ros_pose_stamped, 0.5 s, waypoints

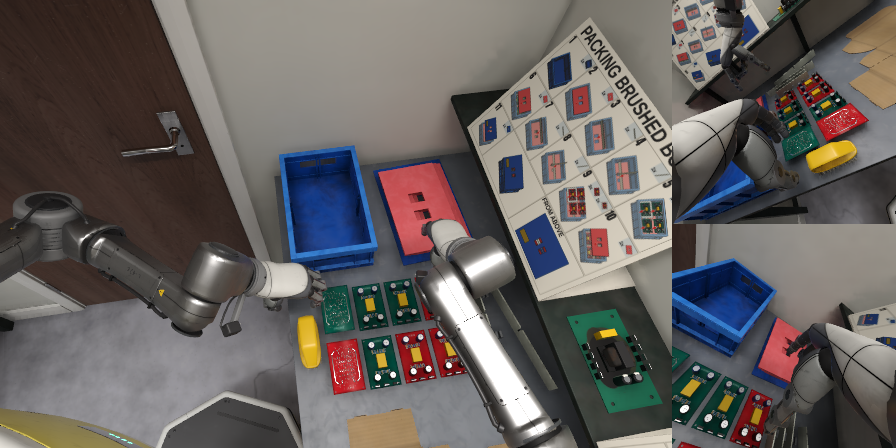R 575 -403 986, 0 0 -100, 94 33 0, 74, tips 9 -10 133, 16 112 134, 6 47 81, -11 44 73. L 415 -156 966, 0 0 -100, -49 87 0, 55, tips 13 -15 134, 25 -87 135, 6 -87 135, -11 -88 131. Base. Camera 187 -297 1766, 47 12 -88, 25 -97 0
right_pose: {position: {x: 0.5754, y: -0.4027, z: 0.9855}, orientation: {x: 0.578, y: 0.816, z: -0.001, w: 0.001}}
right_gripper: {position: 0.0737}
right_thumb: {thumb_x: 0.0087, thumb_y: -0.0101, thumb_z: 0.1330}
right_index: {index_x: 0.0161, index_y: 0.1121, index_z: 0.1338}
right_middle: {middle_x: 0.0065, middle_y: 0.0475, middle_z: 0.0809}
right_ring: {ring_x: -0.0107, ring_y: 0.0437, ring_z: 0.0730}
left_pose: {position: {x: 0.4145, y: -0.1563, z: 0.9659}, orientation: {x: 0.253, y: -0.967, z: -0.001, w: 0.001}}
left_gripper: {position: 0.0555}
left_thumb: {thumb_x: 0.0127, thumb_y: -0.0151, thumb_z: 0.1341}
left_index: {index_x: 0.0247, index_y: -0.0866, index_z: 0.1355}
left_middle: {middle_x: 0.0064, middle_y: -0.0868, middle_z: 0.1354}
left_ring: {ring_x: -0.0112, ring_y: -0.0876, ring_z: 0.1313}
base: {forward: 0.0000, left: 0.0000, turn_left: 0.000}

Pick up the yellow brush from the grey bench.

right_gripper: {position: 0.0738}
right_thumb: {thumb_x: 0.0088, thumb_y: -0.0099, thumb_z: 0.1331}
right_index: {index_x: 0.0160, index_y: 0.1122, index_z: 0.1338}
right_middle: {middle_x: 0.0070, middle_y: 0.0474, middle_z: 0.0807}
right_ring: {ring_x: -0.0110, ring_y: 0.0437, ring_z: 0.0710}
left_pose: {position: {x: 0.4061, y: -0.1648, z: 0.9430}, orientation: {x: 0.241, y: -0.971, z: -0.002, w: 0.001}}
left_gripper: {position: 0.0557}
left_thumb: {thumb_x: 0.0125, thumb_y: -0.0146, thumb_z: 0.1340}
left_index: {index_x: 0.0247, index_y: -0.0873, index_z: 0.1355}
left_middle: {middle_x: 0.0064, middle_y: -0.0869, middle_z: 0.1353}
left_ring: {ring_x: -0.0113, ring_y: -0.0877, ring_z: 0.1312}
base: {forward: -0.0001, left: -0.0001, turn_left: 0.000}
